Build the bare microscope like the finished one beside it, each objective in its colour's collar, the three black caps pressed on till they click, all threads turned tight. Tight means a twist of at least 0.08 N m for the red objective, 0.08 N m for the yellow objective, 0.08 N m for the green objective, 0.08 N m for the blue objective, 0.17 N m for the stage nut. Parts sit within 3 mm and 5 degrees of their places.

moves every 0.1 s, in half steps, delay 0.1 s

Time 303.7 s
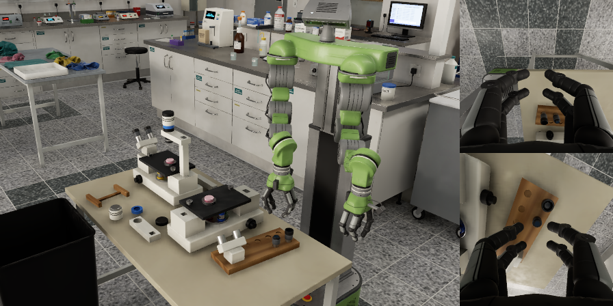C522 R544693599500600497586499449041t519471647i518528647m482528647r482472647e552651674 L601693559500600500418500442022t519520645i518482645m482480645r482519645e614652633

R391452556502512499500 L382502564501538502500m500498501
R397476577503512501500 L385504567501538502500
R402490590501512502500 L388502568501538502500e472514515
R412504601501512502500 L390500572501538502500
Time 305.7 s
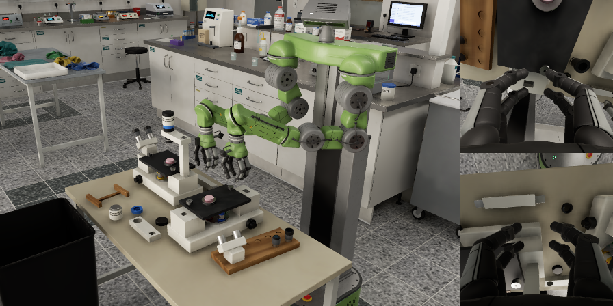C522 R475698705500600498558499418046t519469647i518531647m482531647r482469647e543662733 L507686651501600500427501568027t519522646i518479646m482478646r482522646e580646658

R476504632502512499500 L470526619501516502500
R479500633503512501500 L475558599
R479496633504512500500 L476590579
R480490632504510500500 L479612551
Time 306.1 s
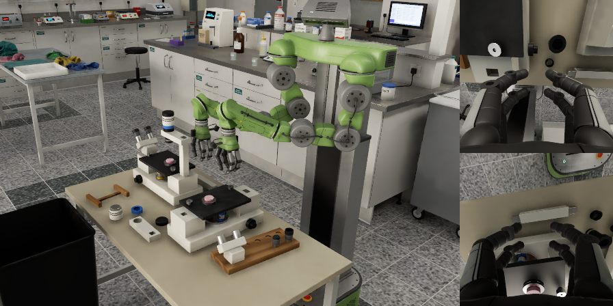C522 R469699732500600498550498414046t519469647i518531647m482531647r482469647e542661738 L500691675501600498437502578027t519522646i518479646m482478646r482522646e574647667

R480488632503510501500 L481620531
R482486631503512501500 L487612515503498503500
R484482630503512501500 L491594509
R486482616503508501500 L496558502
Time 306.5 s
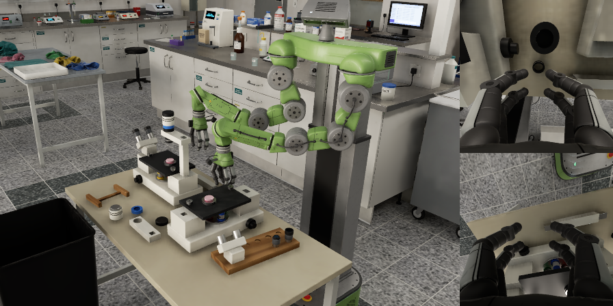C522 R465697759500600499543499410046t519469647i518531647m482531647r482469647e536658744 L495714684502600499437502578027t519522646i518479646m482478646r482522646e570658670

R490484594503504501500
R495490557 L503502497
R499494522
hold
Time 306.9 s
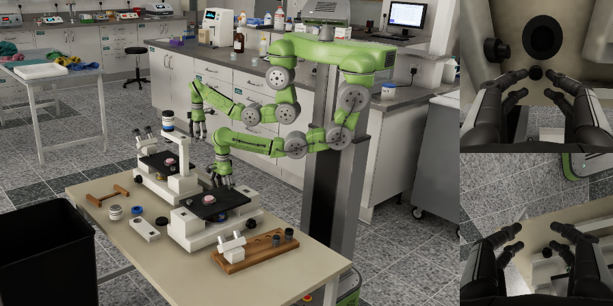C522 R462694779500600499540499408046t519469647i518531647m482531647r482469647e530655751 L495722684501600500437500578027t519522646i518479646m482478646r482522646e570661670

hold
hold
hold
L502500499
R504498498 L501500497
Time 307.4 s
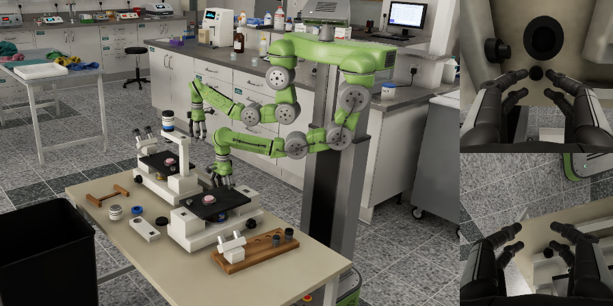C522 R462694779500600500540500408046t519469647i518531647m482531647r482469647e530655751 L495722684500600500437500577027t519522646i518479646m482478646r482522646e571661670

R505498496
hold
Re502478499
hold
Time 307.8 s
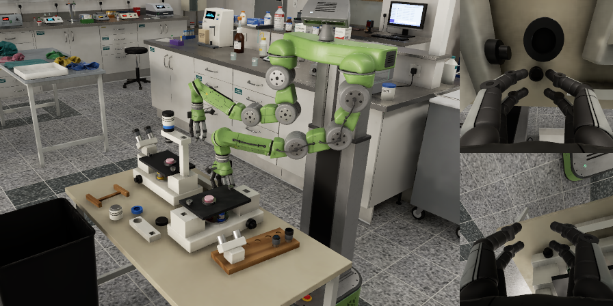C522 R462694778500600500540500408046t519469647i518531647m482531647r482469647e531655750 L494722684500600500437500577027t519522646i518479646m482478646r482522646e570661670

L504506500
Re501484502 L504526500
L505544502
L504552500
